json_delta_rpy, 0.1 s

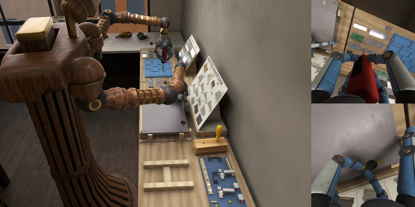R 655 311 72, 0 0 -100, 98 19 0, 13, tips 0 -16 163, 142 0 161, 0 17 163, -143 0 160. L 619 644 281, -2 -1 -100, -83 56 1, 35, tips 0 29 177, 30 -3 177, 2 -26 177, -26 -2 176. Base. Camera 181 -1121 1097, 17 80 -57, 98 -21 -1

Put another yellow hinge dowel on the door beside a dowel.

{"right": {"index": {"index_x": 1.2, "index_y": 0.0, "index_z": -0.8}, "middle": {"middle_x": 0.0, "middle_y": -0.5, "middle_z": -1.0}}, "left": {"grip": 0.11}}
